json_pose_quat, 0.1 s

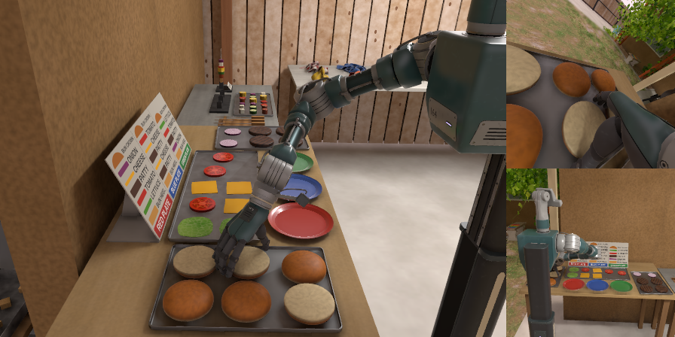R 516 56 22, 1 1 -100, 68 73 2, 96, tips 15 -21 118, 21 114 119, 4 115 121, -13 115 117, -28 112 96. Base. Camera 513 822 639, -1 -90 -43, -100 0 2
{"arm": {"position": [0.516, 0.056, 0.022], "rotation": [0.005, 0.364, 0.931, 0.007], "gripper": 0.096, "thumb": [0.015, -0.021, 0.118], "index": [0.021, 0.114, 0.119], "middle": [0.004, 0.115, 0.121], "ring": [-0.013, 0.115, 0.117], "little": [-0.028, 0.112, 0.096]}, "base": [0.000, 0.000, 0.000]}

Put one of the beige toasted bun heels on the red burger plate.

{"arm": {"position": [0.516, 0.055, 0.020], "thumb": [0.015, -0.020, 0.117], "middle": [0.004, 0.116, 0.121], "ring": [-0.013, 0.116, 0.116], "little": [-0.028, 0.113, 0.096]}}
